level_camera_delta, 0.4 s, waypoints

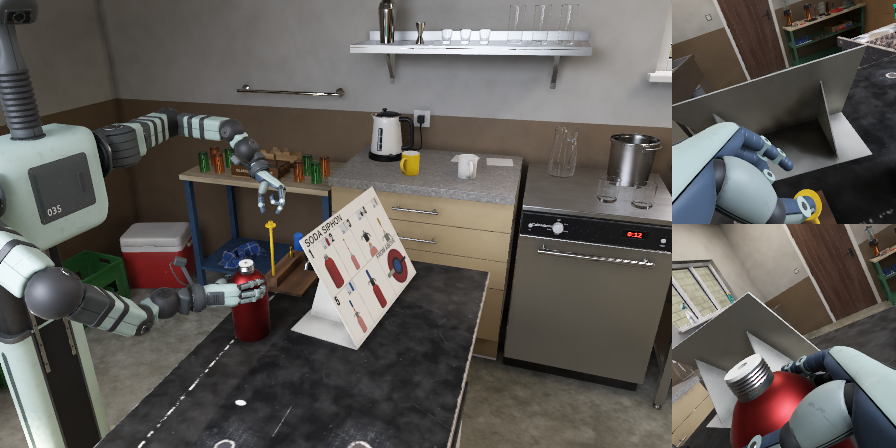R -237 630 1113, 41 14 90, 91 0 -42, 79, tips 13 -5 105, 18 85 106, 4 89 105, -10 90 102. L -197 546 1361, -11 85 -51, -98 -1 21, 18, tips 12 -18 104, 13 -60 105, 5 -36 62, -8 -34 56. Base. Camera 788, -1 40 92, 100 2 0

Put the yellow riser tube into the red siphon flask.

R501501499500500500485t499519501i498497501m499496501r501495501 L501534497500500500499t500498500i499501500m500500500r500500500 B500500500
